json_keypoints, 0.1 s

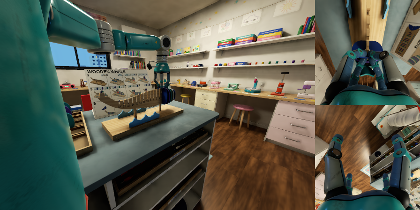R 372 -196 1179, 0 0 -100, 0 100 0, 126, tips 0 -73 123, 72 0 123, 0 72 123, -72 0 123. L 526 530 1010, 1 2 -100, -76 65 0, 8, tips 0 10 123, 11 0 123, 0 -11 123, -12 0 123. Base. Head 52 17. Camera 135 73 1088, 59 75 -30, 78 -62 0
{"right": {"points": [371.9, -196.1, 1298.8, 371.6, -269.0, 1178.7, 371.5, -122.9, 1178.9], "thumb": [0.0, -72.6, 123.2], "index": [72.4, 0.0, 123.3], "middle": [0.0, 72.4, 123.3], "ring": [-72.4, 0.0, 123.3]}, "left": {"points": [524.6, 527.7, 1129.9, 515.5, 538.8, 1009.9, 536.9, 520.4, 1009.9], "thumb": [0.0, 10.3, 123.4], "index": [11.1, 0.0, 122.6], "middle": [0.0, -11.4, 123.4], "ring": [-12.2, 0.0, 122.9]}, "base": [0.0, 0.0, 0.000], "head": [0.901, 0.302]}

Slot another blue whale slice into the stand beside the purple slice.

{"right": {"points": [371.7, -196.1, 1298.8, 371.5, -269.0, 1178.8, 371.4, -122.9, 1178.9]}, "left": {"points": [524.0, 527.5, 1130.4, 513.2, 540.2, 1010.5, 538.2, 518.7, 1010.5], "thumb": [0.0, 13.3, 123.4], "index": [14.1, 0.0, 122.6], "middle": [0.0, -14.4, 123.4], "ring": [-15.2, 0.0, 122.9]}}
